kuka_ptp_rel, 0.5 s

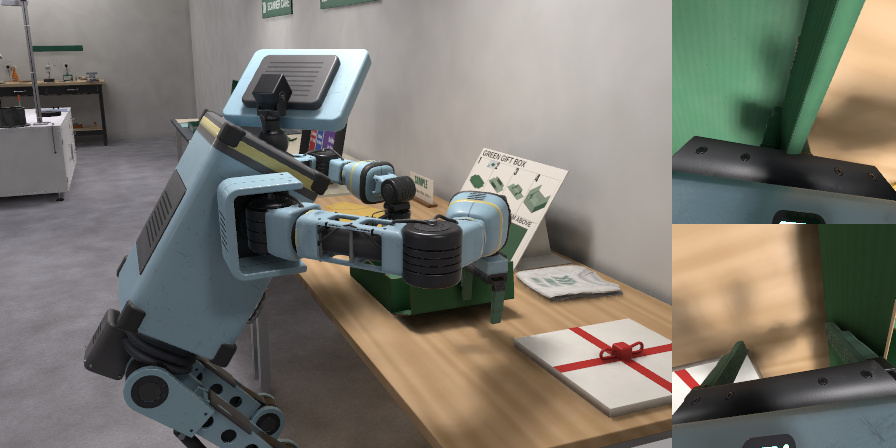R joints 123 59 -92 107 92 -88 49, 500 -305 865, 1 4 -100, 1 100 4, 110. L joints 117 32 -92 104 85 -88 73, 495 121 816, 0 1 -100, -1 100 1, 9. Torso joints 337. Base. Camera -182 -1409 1404, 30 91 -27, 95 -32 -1

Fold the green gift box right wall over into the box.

R: PTP_REL {A1 0.80, A2 -0.69, A3 0.72, A4 0.20, A5 0.80, A6 -1.18, A7 0.93}
R: GRIP(110.0)
L: GRIP(0.7)
